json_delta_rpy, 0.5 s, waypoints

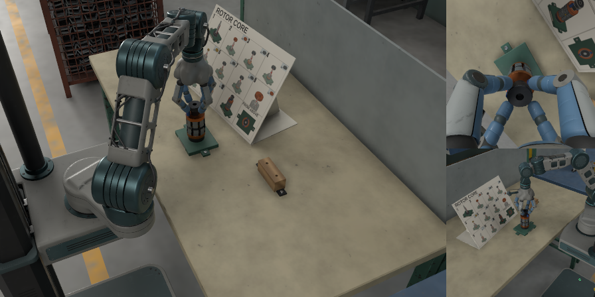R 416 171 147, 0 1 -100, 24 -97 0, 41, tips 0 -30 157, 30 0 157, 0 30 157, -30 0 157. Base. Camera -5 -918 1024, 31 67 -67, 90 -43 0

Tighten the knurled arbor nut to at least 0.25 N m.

{"arm": {"position": {"x": -0.8, "y": 0.5, "z": 13.5}, "rotation": {"roll": 0.0, "pitch": 0.0, "yaw": -0.1}, "grip": 0.32, "thumb": {"thumb_x": 0.0, "thumb_y": -5.4, "thumb_z": 1.1}, "index": {"index_x": 5.8, "index_y": 0.0, "index_z": 0.1}, "middle": {"middle_x": 0.0, "middle_y": 5.5, "middle_z": 0.1}, "ring": {"ring_x": -5.0, "ring_y": 0.0, "ring_z": 0.0}}}
